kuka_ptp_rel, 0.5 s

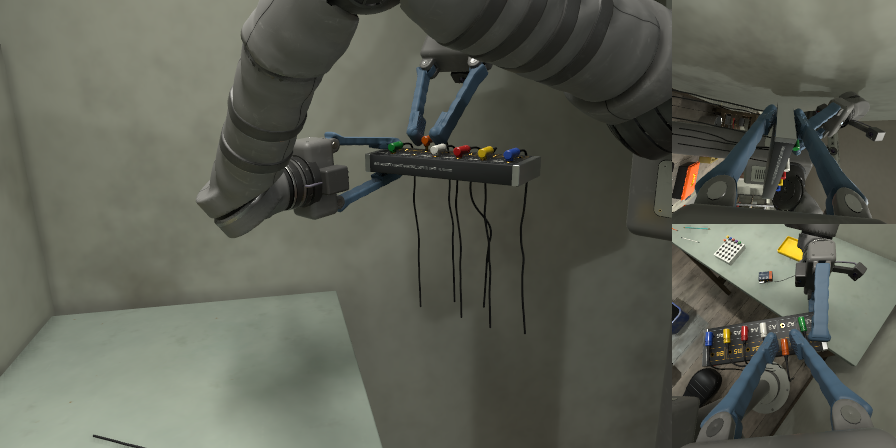R joints 157 -15 -130 102 33 37 -91, 327 271 313, -9 64 -77, 99 14 0, 18. L joints -32 119 -9 105 -120 -102 167, 382 291 275, -6 -100 3, 2 3 100, 24. Camera -161 899 417, 71 -65 -28, -69 -73 -5

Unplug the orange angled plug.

R: GRIP(17.9)
L: PTP_REL {A1 -4.63, A2 -0.36, A3 2.36, A4 -1.08, A5 -0.49, A6 0.39, A7 -2.18}
L: GRIP(0.1)
